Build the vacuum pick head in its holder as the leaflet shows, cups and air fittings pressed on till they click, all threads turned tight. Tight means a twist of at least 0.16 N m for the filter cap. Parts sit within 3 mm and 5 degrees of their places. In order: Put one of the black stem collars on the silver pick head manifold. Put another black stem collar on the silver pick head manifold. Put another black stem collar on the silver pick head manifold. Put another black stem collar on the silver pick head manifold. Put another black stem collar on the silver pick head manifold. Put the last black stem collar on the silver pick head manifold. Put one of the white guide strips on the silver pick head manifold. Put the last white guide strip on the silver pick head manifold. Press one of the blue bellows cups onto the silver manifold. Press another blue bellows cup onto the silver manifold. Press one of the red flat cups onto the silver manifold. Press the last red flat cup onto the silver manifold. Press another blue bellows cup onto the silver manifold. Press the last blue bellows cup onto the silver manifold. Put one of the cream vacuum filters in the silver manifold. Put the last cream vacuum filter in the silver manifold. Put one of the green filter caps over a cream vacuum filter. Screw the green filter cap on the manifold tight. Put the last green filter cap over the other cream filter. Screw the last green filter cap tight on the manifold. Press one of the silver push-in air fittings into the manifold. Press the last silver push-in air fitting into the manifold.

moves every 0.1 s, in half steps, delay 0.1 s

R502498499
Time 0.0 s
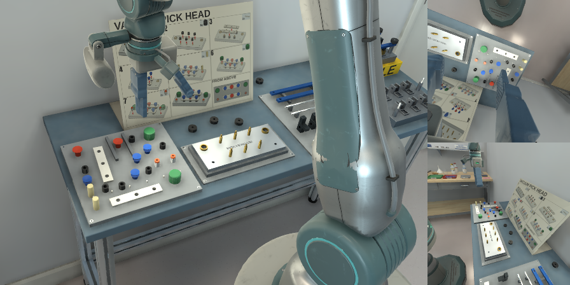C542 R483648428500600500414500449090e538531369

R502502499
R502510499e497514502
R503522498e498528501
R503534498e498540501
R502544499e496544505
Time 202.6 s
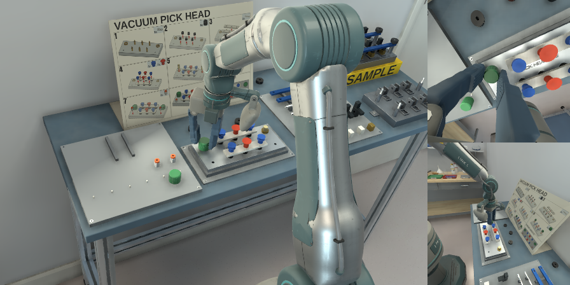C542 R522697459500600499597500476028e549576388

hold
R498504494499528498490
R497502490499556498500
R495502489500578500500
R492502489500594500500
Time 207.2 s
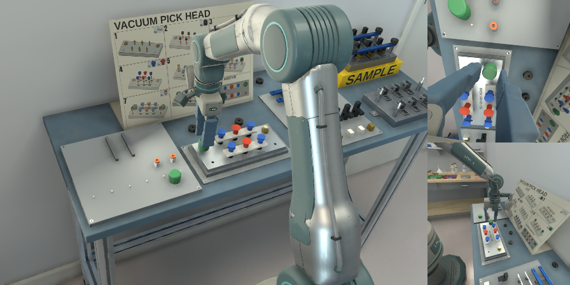C542 R516694465501600500463500593035e546578390

R488496484500392500500
R490498483500392500500
R495498482500392500500
R499498481498394501500
R501496480498394501500
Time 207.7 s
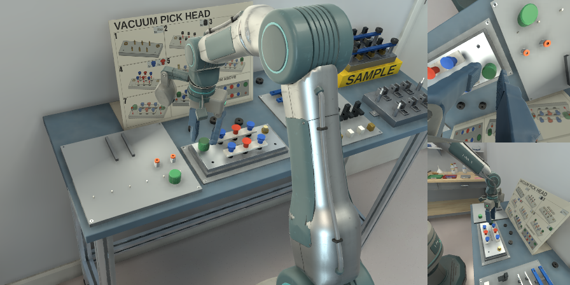C542 R513694461500600501400500505035e546576387

R506498481500392500500
R509498481500392500500
R513498484500392500500
R515498487500392500500
R516498491500394500500
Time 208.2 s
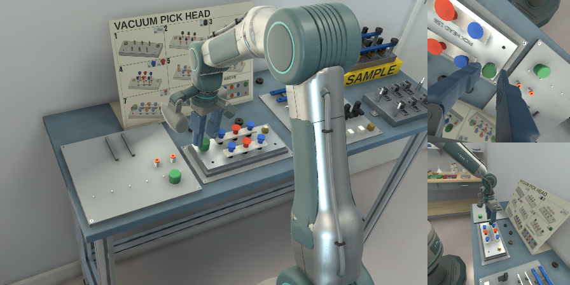C542 R516694456499600501444500417035e548574384

R518498495499394498500
R519498496499392498500
R520498501500392500500
R518498505500392500500
R515498507500394500500
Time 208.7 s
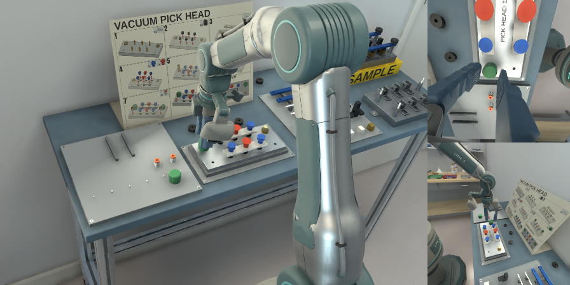C542 R520694456499600499532500405035e549574384

R510502510502402499500
R508508511502414499500
R504512509500434500500
R502512506500454500500
R500508503502472499500
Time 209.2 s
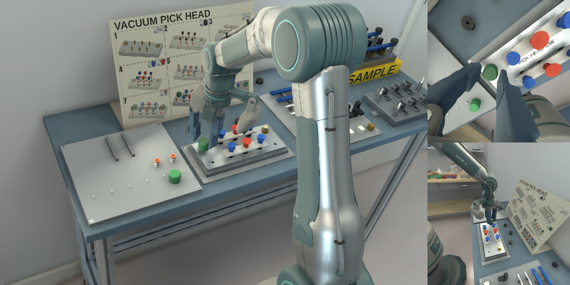C542 R522696459500600499592500462035e550575387

R497504500502484499500
hold
hold
R500498500
hold
R500498497500500500484
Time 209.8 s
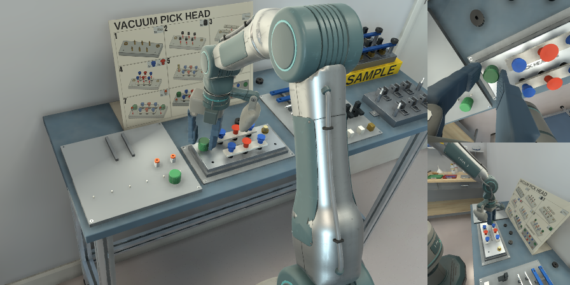C542 R522697459500600499597500476035e549576388

R500498497
hold
hold
R500498497500504500500
R499498496501526502500
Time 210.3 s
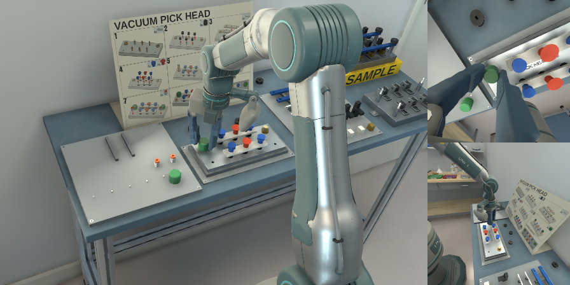C542 R522698459501600499597499476028e549576388

R497498492501554502500
R495498489501578502500
R492498489500594503500
R489498488500600503500
R489498491501602502500
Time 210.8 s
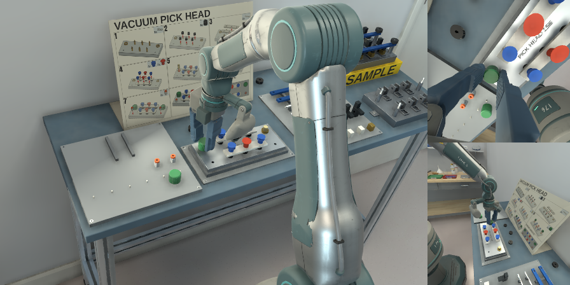C542 R521698458500600499562499422028e548575387

R487498492501602502500
R487498495501602502500
R486498498501602502500
R486498500501600502500
R487498502501600502500
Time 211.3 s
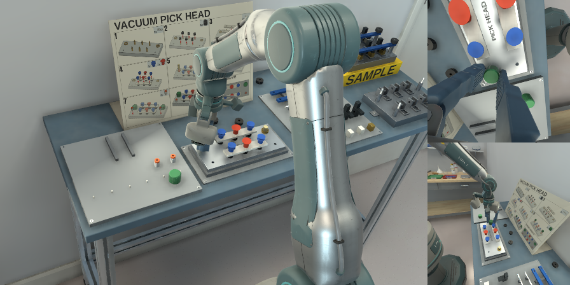C542 R518698457500600499479500402028e547576387

R486498505501602502500
R487498506503602500500
R490498507503602500500
R493498510503602500500
R495498511503602500500
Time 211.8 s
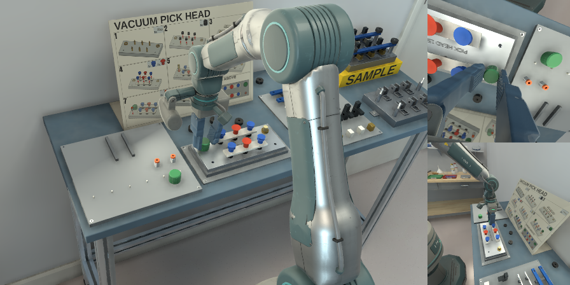C542 R515698459500600500404500471028e546577389

R498498511503602500500
R500498510502602499500
R503498510502602499500
R504498509502602499500
R506498508502602499500
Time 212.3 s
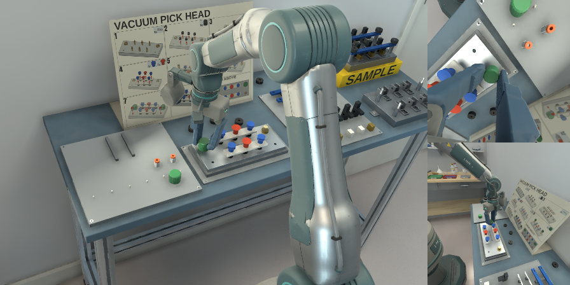C542 R516698463500600500422500563028e546578391

R507498507502602499500
R510498503502602499500
R510498503500600500500
R510498500500590500500
R508498497500576500500
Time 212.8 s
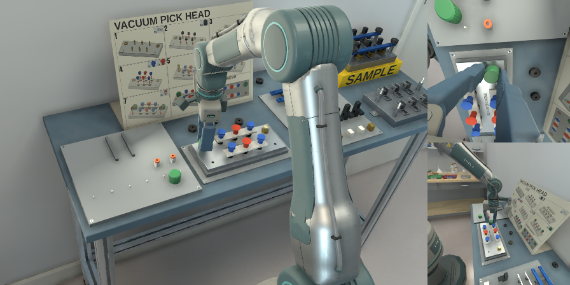C542 R519698464500600500497500600028e547578391

R505498497499558498500
R503498498499538498500
R502498499500518500500
R499498498500506500500
hold
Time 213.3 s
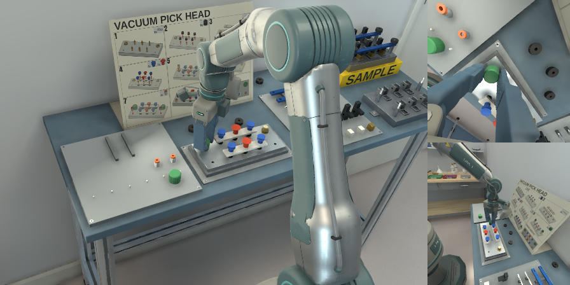C542 R520698464501600500543500590028e547578391

hold
R497498500500500500510
R498498501500500500506
hold
hold
R500496497500498500500
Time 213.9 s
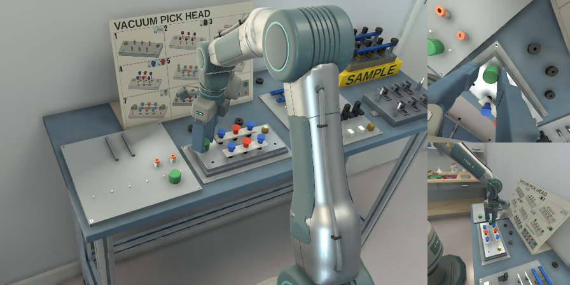C542 R520698464501600500544500590034e547578391

R502492499500494500500
R501490502501486502500
R497486502501466502500
R492484503500444500500
R487484502500420500500
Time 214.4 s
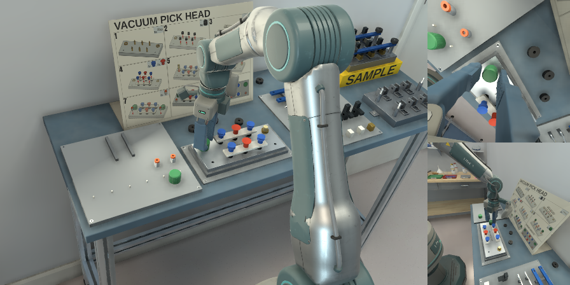C542 R520696465500600500531500595034e548578391

R484486499500400500500
R484490494500394500500
R483496490500392500500
R486498488500392500500
R488498486500392500500
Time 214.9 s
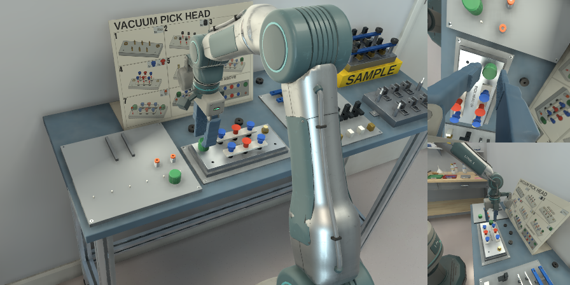C542 R515694464501600500436500577034e546578390

R490498483501392502500
R493498480500394500500
R499498478500394500500
R502498482498392501500
R506496481498392501500
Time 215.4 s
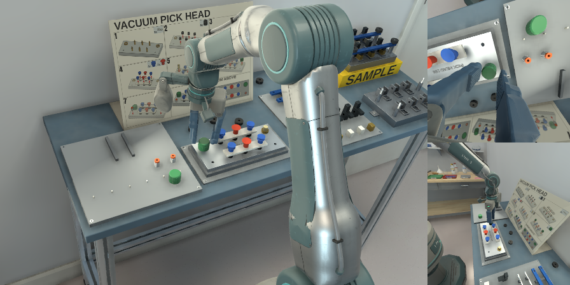C542 R513694460500600501400500495034e546576387

R510498483500392500500
R513498484500392500500
R515498487500394500500
R516496491500394500500
R517498493499392498500
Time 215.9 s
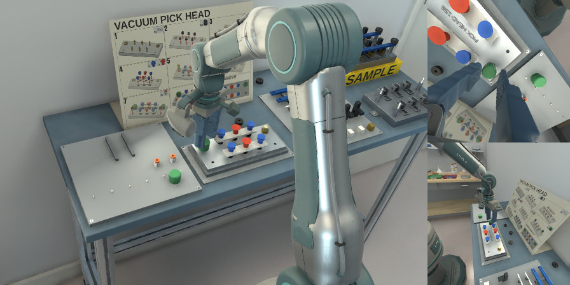C542 R516694456499600500461500408034e548574384

R519498496499392498500
R520498501500392500500
R518498505500392500500
R515498507502394499500
R510502510502402499500
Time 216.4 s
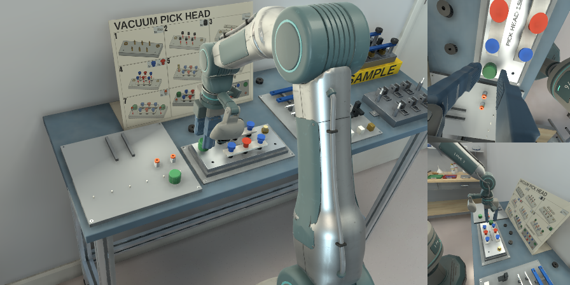C542 R521694456499600499559500419034e550574385

R508508511500414500500
R504512509500434500500
R502512506500454500500
R500508503502472499500
R498504501502484499500
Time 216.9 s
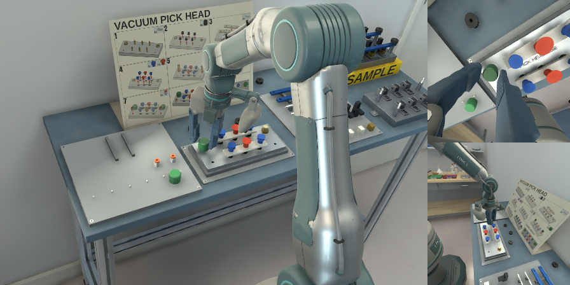C542 R523697459500600499596500472034e549576388

hold
R499498498
hold
hold
R500498497500500500484
hold
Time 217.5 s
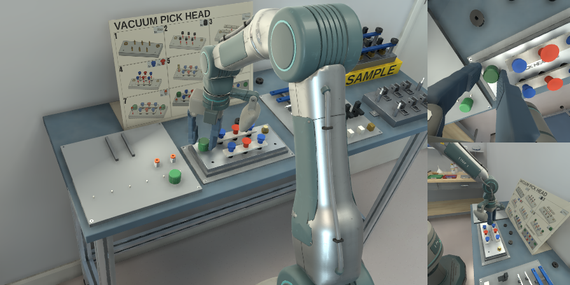C542 R522698459500600499597499476034e549576388

hold
hold
hold
hold
R500498497501514502500
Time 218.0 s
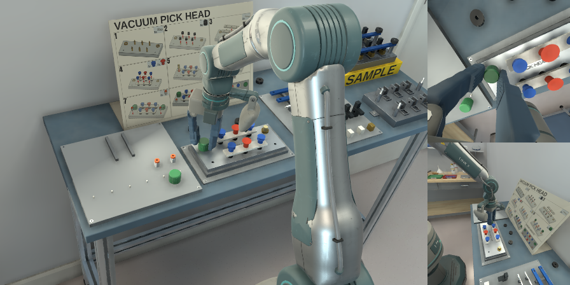C542 R522698459501600499597499476028e549576388

R498498494501540502500
R496498491501566502500
R494498487501588502500
R492498489501598502500
R490498490501600502500
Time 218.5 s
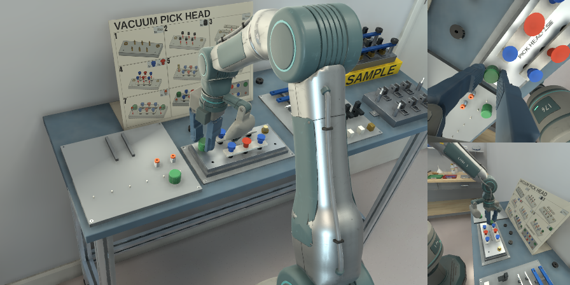C542 R521698458501600499562499422028e548576387

R489498491501602502500
R487498492501602502500
R487498495502602503500
R486498498502602503500
R487498502501602502500
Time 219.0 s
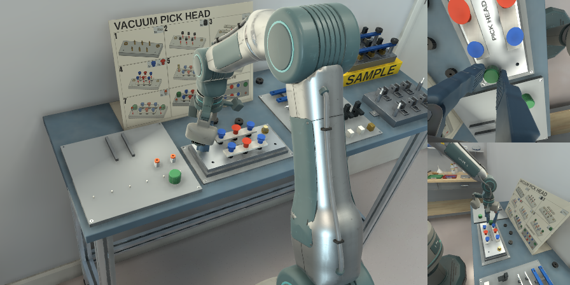C542 R517698457499600500470500405028e547576387

R488498504501602502500
R489498505501602502500
R490498507500602500500
R491498509502602499500
R494498509502602499500
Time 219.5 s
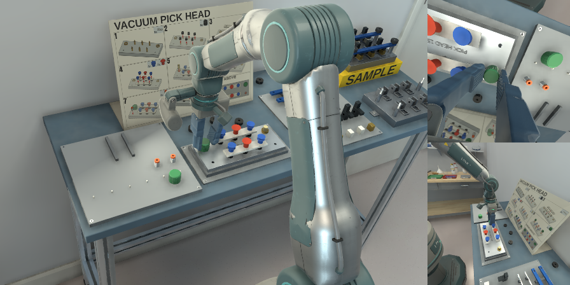C542 R515698459500600500408500462028e546577388

R495498511502602499500
R498498511502602499500
R500498510502602499500
R503498510502602499500
R504498509502602499500
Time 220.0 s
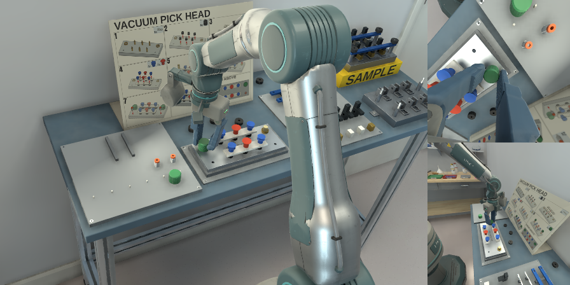C542 R516698463500600500416500555028e546578390

R507498507502602499500
R508498504500602500500
R510498503500602500500
R508498501500596500500
R507498500500584500500
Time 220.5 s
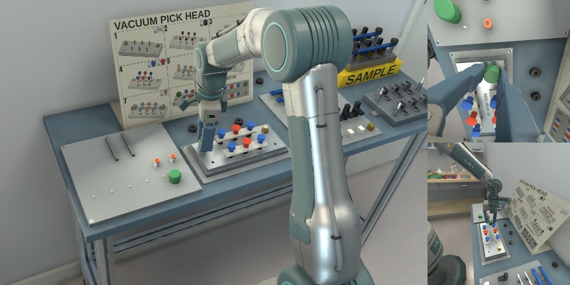C542 R519698464500600500497500600028e547579391

R506498498500566500500
R503498498500548500500
R502498499500528500500
R500498500500512500500
hold
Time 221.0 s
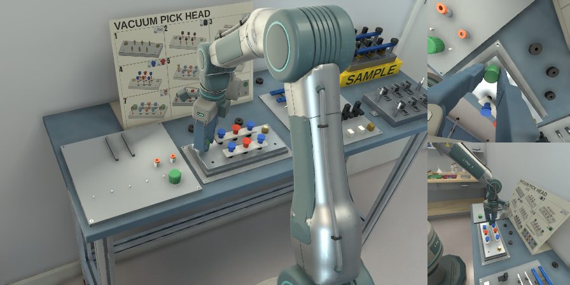C542 R520698464501600500544500590028e548578391

hold
R498498501500500500510
R498498501500498500506
R497498500500498500500
hold
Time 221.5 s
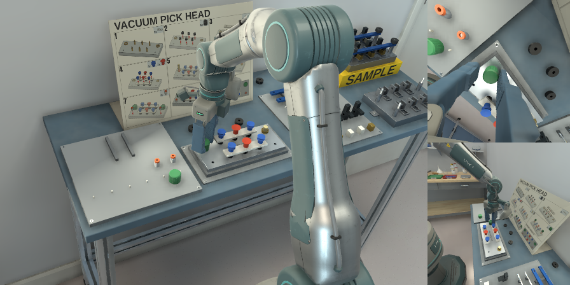C542 R520698464501600500543500590034e547578391

hold
R503494500500494500500
R501490504500486500500
R496486505500466500500
R491484501500444500500
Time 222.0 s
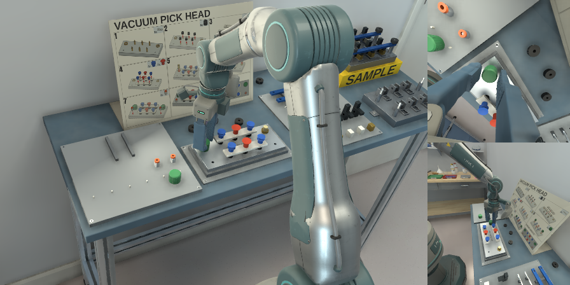C542 R520697465501600500531500595034e547578391

R487484499500420500500
R484486499500402500500
R483492497500396500500
R484496492501394502500
R486498488501394502500
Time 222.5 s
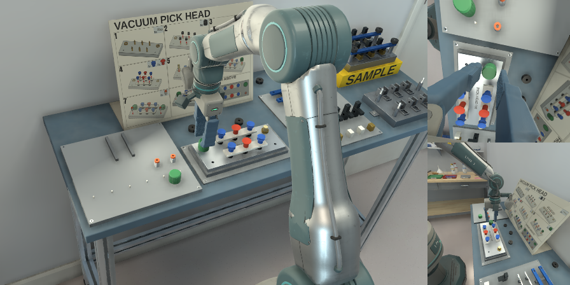C542 R516695465501600500454500589034e546578391

R488496484500394500500
R490498483500394500500
R495498482500394500500
R499498481500394500500
R501498480500394500500
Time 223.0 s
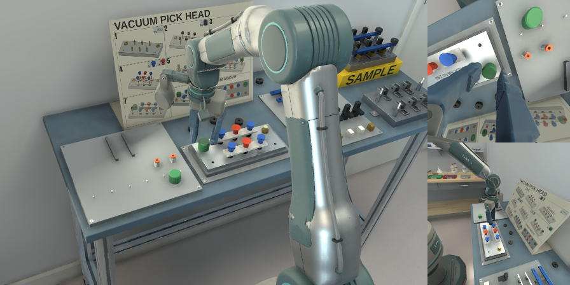C542 R513694460500600501400500498034e546576387

R505498479500394500500
R509496481499394498500
R512496486499394498500
R514498488498394501500
R516498488498394501500
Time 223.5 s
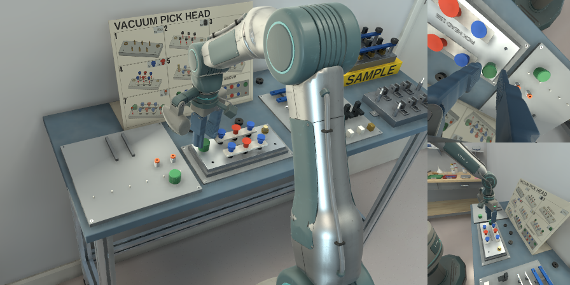C542 R515694457499600501441500419034e547575385

R519498492500394500500
R519498496502394499500
R517498500499394498500
R518498505499394498500
R516500508500396500500
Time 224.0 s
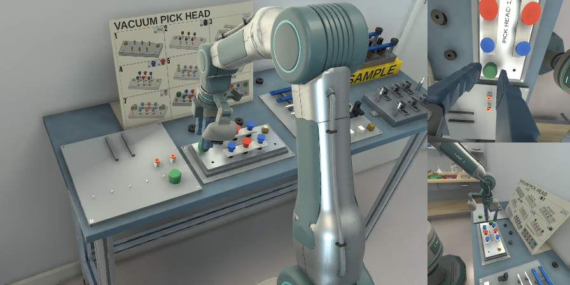C542 R521694456499600499546499411034e549574385

R513502508500404500500
R509508509502416499500
R506512508502434499500
R502510506500452500500
R498508504500470500500
